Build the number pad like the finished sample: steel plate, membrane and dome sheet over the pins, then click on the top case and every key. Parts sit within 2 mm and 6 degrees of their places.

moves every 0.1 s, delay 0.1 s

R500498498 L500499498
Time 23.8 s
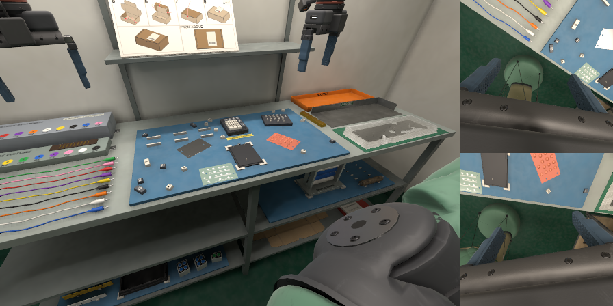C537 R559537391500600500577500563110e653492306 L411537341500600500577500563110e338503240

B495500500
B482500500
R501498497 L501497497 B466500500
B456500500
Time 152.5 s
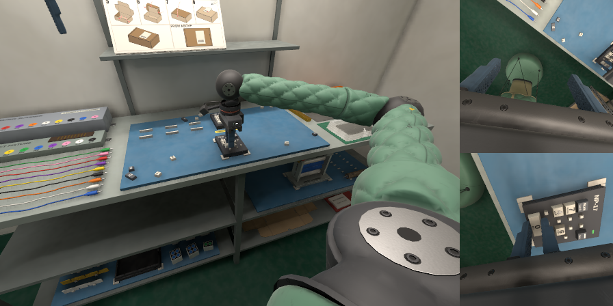C537 R500605393500600500468500595017e623566373 L411513340500600500577500563110e346487235

R501504499
R500506499
R500506499
R500504498
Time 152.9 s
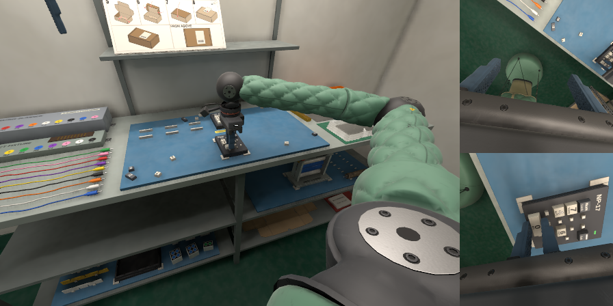C537 R500607393500600500468500595017e623566373 L411513340500600500577500563110e346487235

R500501498500500500510
R500499498500500500505
R500498499
hold
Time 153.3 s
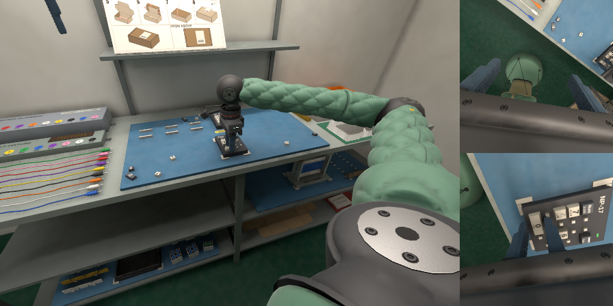C537 R500609393500600500468500595022e623567373 L411513340500600500577500563110e346487235

R499497499
R499493499
R500488499
R500490498
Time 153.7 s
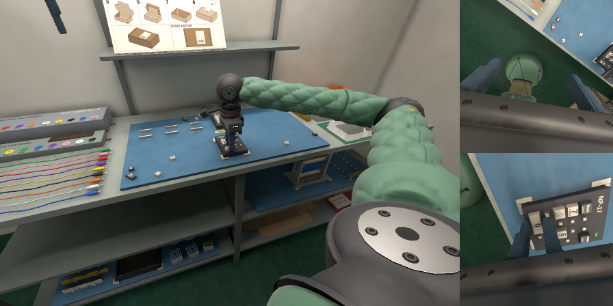C537 R500607393500600500468500595022e623567373 L411513340500600500577500563110e346487235

R500495498
hold
R500498499500500500478
hold
R500498499
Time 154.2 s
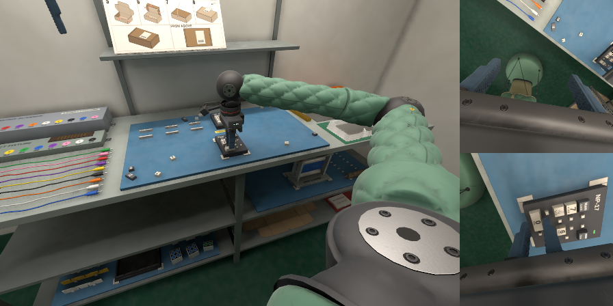C537 R500606393500600500468500595022e623566373 L411513340500600500577500563110e346487235

hold
R500499499
R500504499
R500510499
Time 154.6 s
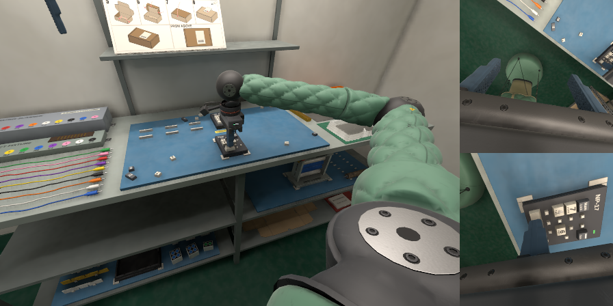C537 R500606393500600500468500595000e623566373 L411513340500600500577500563110e346487235

R500514499
R500514499
R500514499
hold
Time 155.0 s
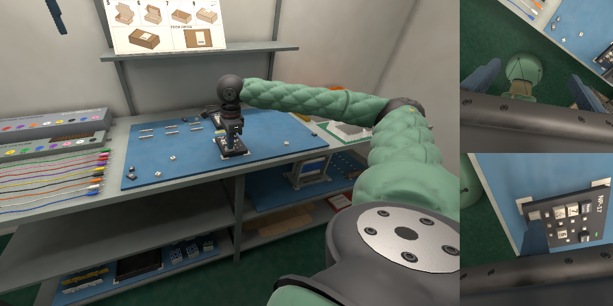C537 R500608394500600501468499595000e623567374 L411513340500600501577500563110e346487237

hold
hold
R500500499
R498487501500501500534
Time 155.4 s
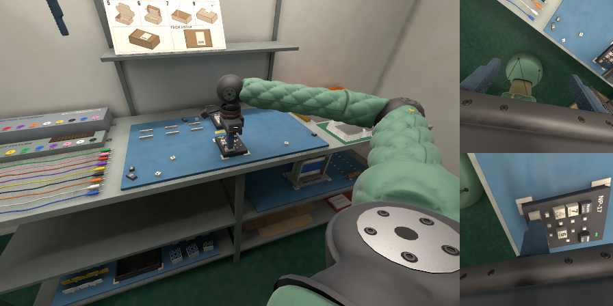C537 R500608394500600500468500595000e623567374 L411513341500600500577500563110e346488237

R490483509500506500500
R481485518500512500500e477503516
R472491530500517500500e465505522
R467493540501521500500e459508524
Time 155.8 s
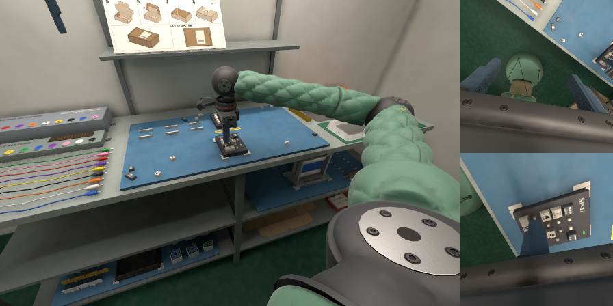C537 R495604399500600499479501598000e619568376 L411513340500600500577500563110e346487235

R465495545501523500500e457508524
R467497547501524500500e456508522
R470503548501524500500
R472511550501524500500
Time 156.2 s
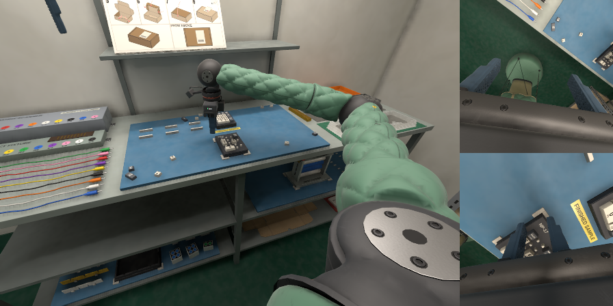C537 R481602418500600500511500599034e603569385 L411513340500600500577500563110e346487235

R474516550501523500500
R476515552501523500500
R479509553501523500500e459506513
R481503554501524501500e457502513
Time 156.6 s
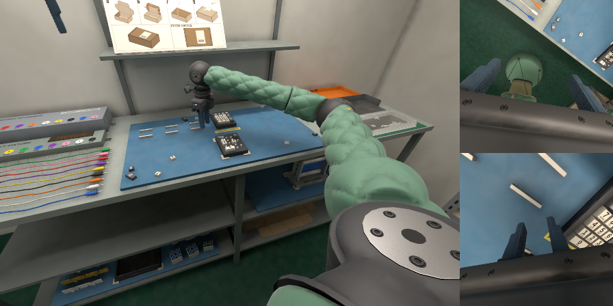C537 R471609439501600499543500590034e588574391 L412513340500600500577500563110e346487235

R483498555501524501500e458501511
R485498555501524500500
R489499551501522500500
R492501546501519500500
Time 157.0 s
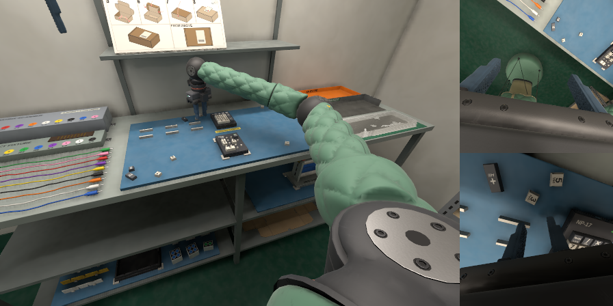C537 R464609461500600499570500571034e573574395 L412513339500600500577500563110e346487235

R495501535501514500500
R497501524501510500500
R499500512501506500500
hold
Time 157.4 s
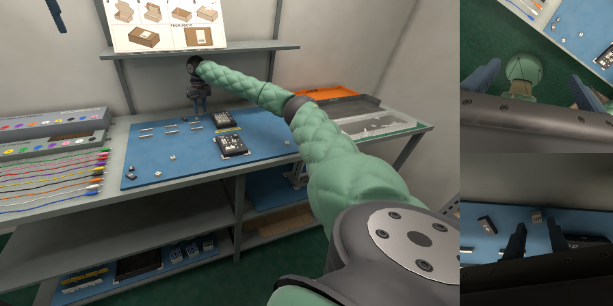C537 R463611474500600499582500558034e562573397 L412513339500600500577500563110e346487235

R500498499501500500500
hold
R500500499
R500505499500499500500
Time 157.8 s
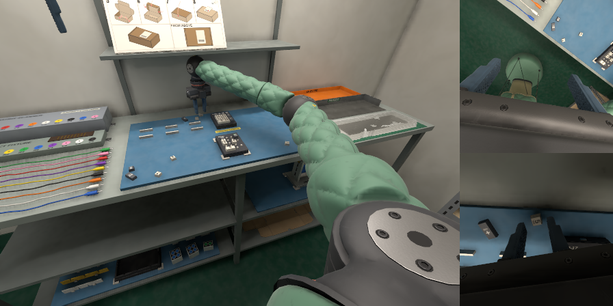C537 R462611475500600500583500556034e561574397 L412513339500600500577500563110e346487235

R500510499
R500509499500499500500
R500504499501499500478
hold
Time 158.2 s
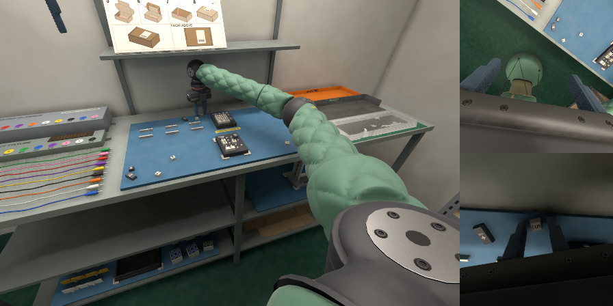C537 R462615475500600500582500557034e561575397 L412513339500600500577500563110e346487235

hold
hold
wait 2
R500497499500500500495
R500489499
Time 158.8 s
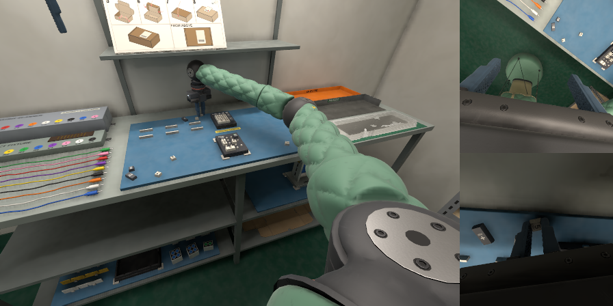C537 R462615475500600500582500558017e561575397 L412513339500600500577500563110e346487235

R500482496e492493502
R502482486500495500500
R504488473500489500500
R507494460500482500500
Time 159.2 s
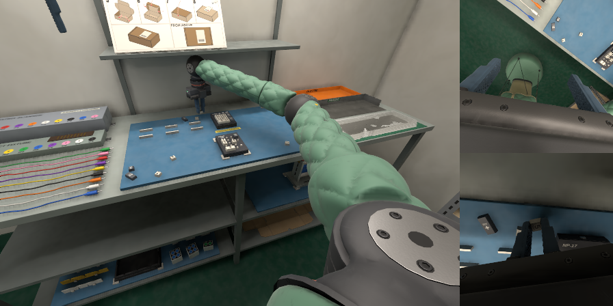C537 R463610472500600500579500561017e563573397 L412513339500600500577500563110e347487235

R510497452499479500500
R513498448499477500500
R515498447499477500500e531503492
R518498449499477500500e530500492
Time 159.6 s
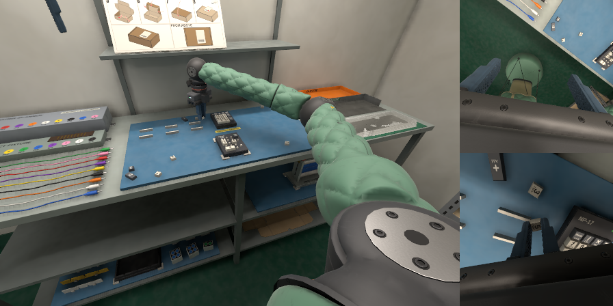C537 R467609454500600501558499581017e575574394 L412513339500600500577500563110e346487235

R520496449499476500500e530500491
R522485451499476500500e531497490
R525475451500476500500e529493490
R527479453500477500500e532493488
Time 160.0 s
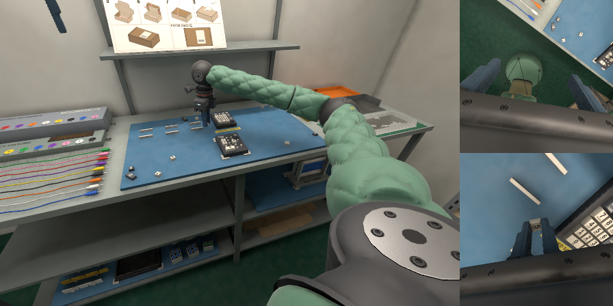C537 R475606434500600501528499596017e590573390 L412513340500600500577500563110e346487235

R528491455499477500500e531494487
R531500456499476499500
R533502458499477499500
R532503462499479500500
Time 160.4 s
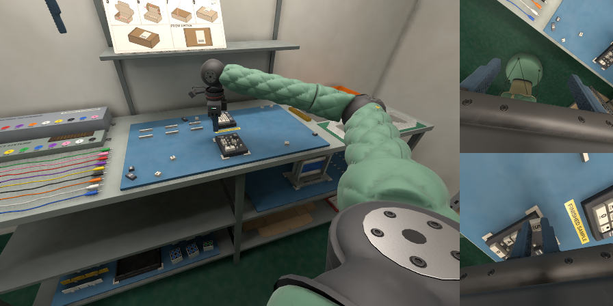C537 R487603416500600501495499600017e605569384 L412513340500600500577500563110e346487235

R529502467499481500500
R523501475500485500500
R516501483500490500500
R508501491
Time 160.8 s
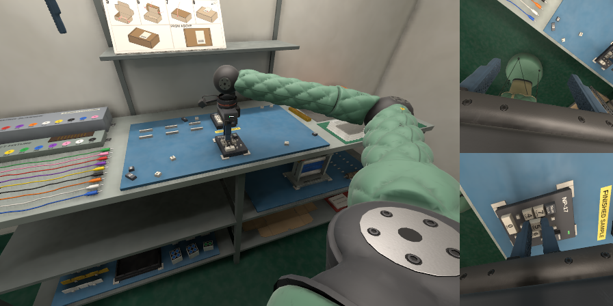C537 R498605404500600501471499596017e618567376 L411513340500600500577500563110e346487235

R502499497500498500500
hold
R500498499
hold
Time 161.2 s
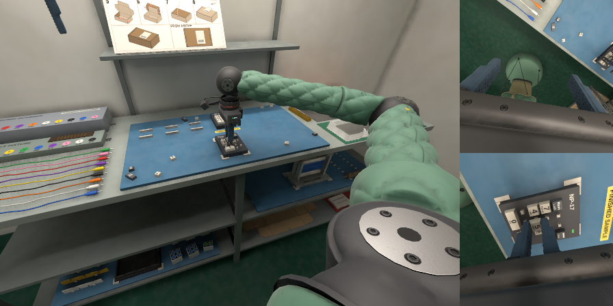C537 R499605403500600500469500595017e621567375 L411513340500600500577500563110e346487235

R501501498
R501505499
R500507499
R500506500
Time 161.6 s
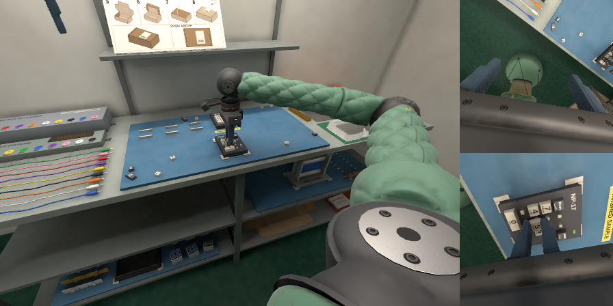C537 R499607403500600500469500595017e621567374 L411513340500600500577500563110e346487235

R500503499
R500501499500500500510
R500499498500500500504
hold
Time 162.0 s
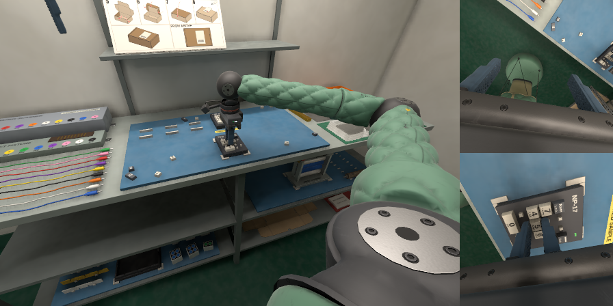C537 R499609403500600500469500595027e621567374 L411513340500600500577500563110e346487235

R500498499
R500497499
R500492499
R500488499500500500479
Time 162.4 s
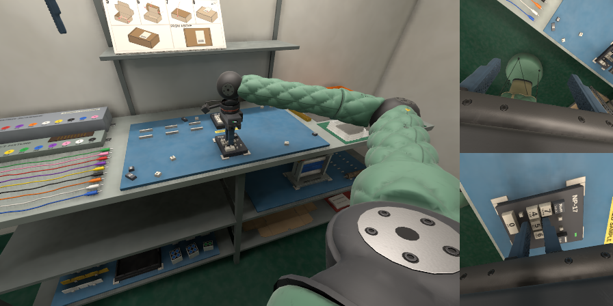C537 R499608403500600500469500595021e621567374 L411513340500600500577500563110e346487235

R499490499
R499495498
R500498498
R500499499
R500504499
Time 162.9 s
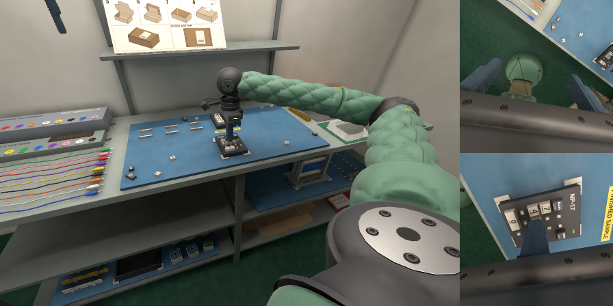C537 R499606403500600500469500595000e621567374 L411513340500600500577500563110e346487235

R499510498
R500513498
R500514499
R500515499
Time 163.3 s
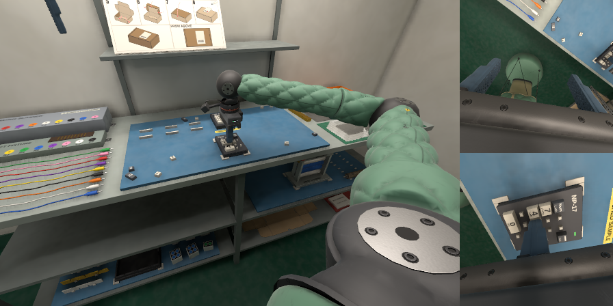C537 R499608403499600500469499595000e621567374 L411513340500600500577500563110e346487236

hold
hold
R500500499
R502488499499501499534
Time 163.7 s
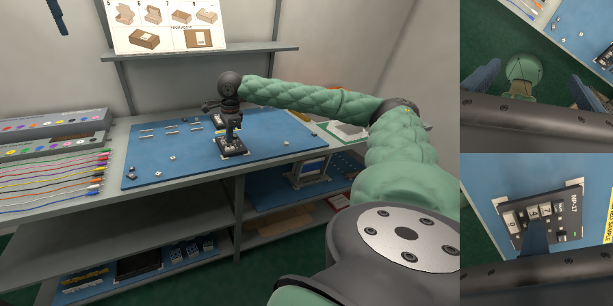C537 R499608404499600501469499595000e621568375 L411513341500600500577500563110e346488237

R512484502500505500500
R526485504501511500500
R541489507501517500500
R550492511500521500500
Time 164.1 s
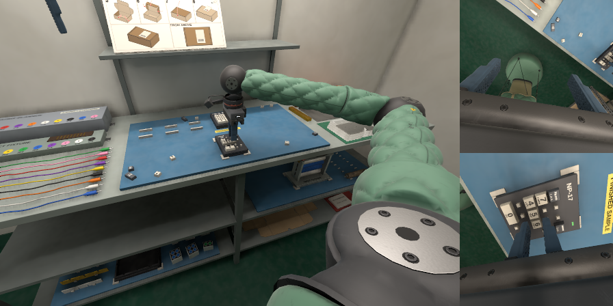C537 R504604404500600500476500597032e625566371 L411513340500600500577500563110e346487235

R552495513500522500500
R554497515500523500500
R554498514500523500500
R553497513500523500500
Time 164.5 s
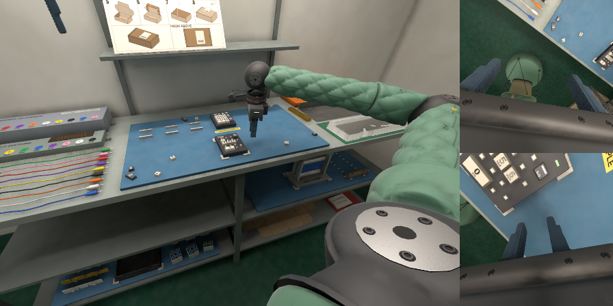C537 R525603410500600500506500600034e640559359 L411513340500600500577500563110e345487235

R553498513500523499500
R553500513500522499500e521490474
R553503513500522500500e520492473
R552504513500522500500e519494474
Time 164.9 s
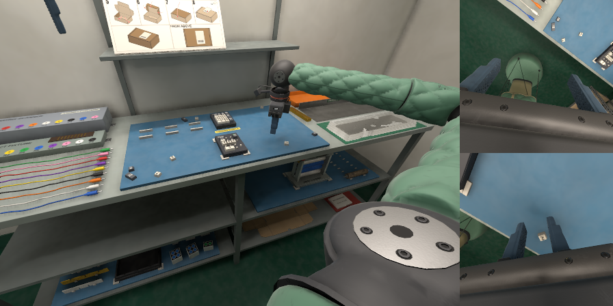C537 R544603415500600500534500594034e651553345 L411513340500600500577500563110e345487235

R554506513500523500500e516490475
R553506513501523500500e513491478
R553507513501523499500
R552506513500522499500
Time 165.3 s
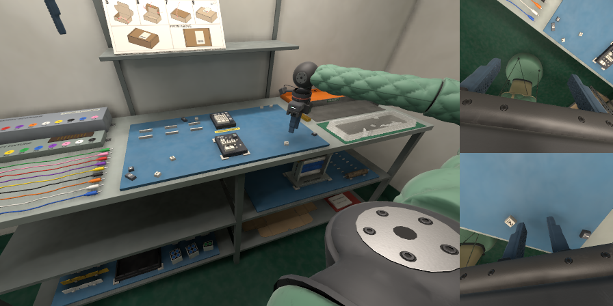C537 R565605421499600500562501579034e659549333 L411513340500600500577500563110e345488235

R550507513500521500500
R543506511500518500500
R534506508501515500500
R523506505501510499500
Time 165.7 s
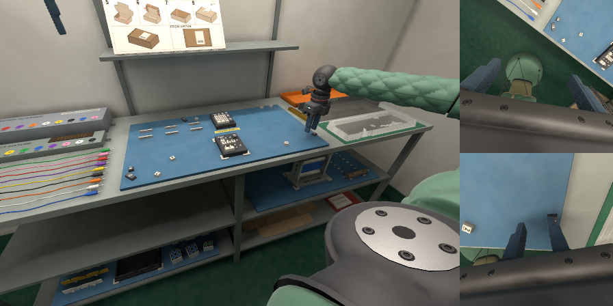C537 R588609427499600500584501554034e663546325 L411513340500600500577500563110e345488236

R511503501500505499500
hold
R500498499
hold
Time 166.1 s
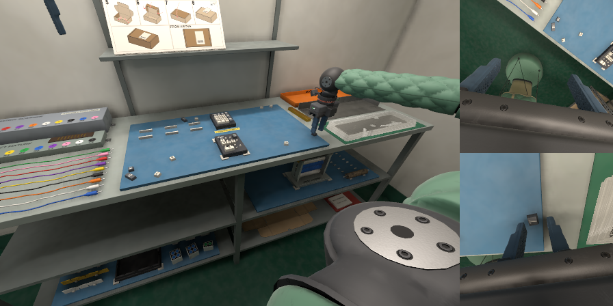C537 R594611429500600500589500545034e664544323 L411513340500600500577500563110e345488235

R499498499
R497500499
R495502499
R496506499
R498507498
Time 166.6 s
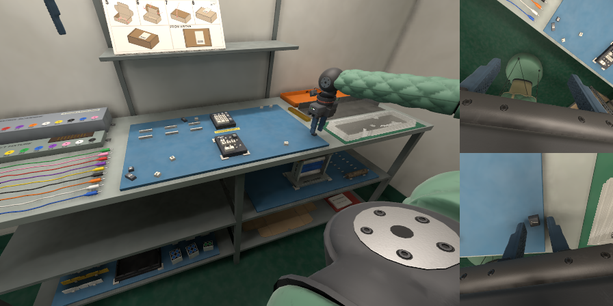C537 R593612429500600500589500545034e663545324 L411513340500600500577500563110e345488236

R499506498
R500502499501501500478
R500500499
hold
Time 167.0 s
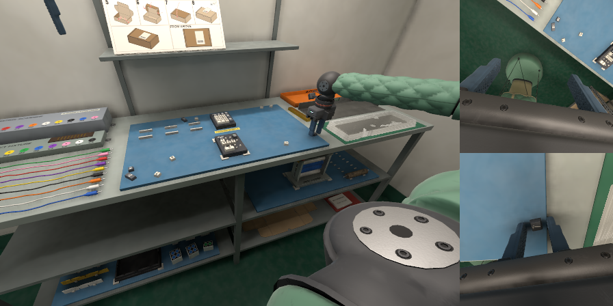C537 R593615429500600500589500545028e663545324 L411513340500600500577500563110e345488235

hold
R500497499
R500492499500500500495e498506505
R498487498500499500500
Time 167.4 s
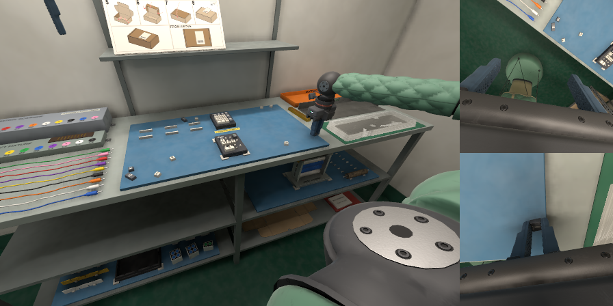C537 R593615429500600500589500545017e663545324 L411513340500600500577500563110e345488236

R487486496500494500500
R473487494500489500500
R458488492500483500500
R450488491500479500500
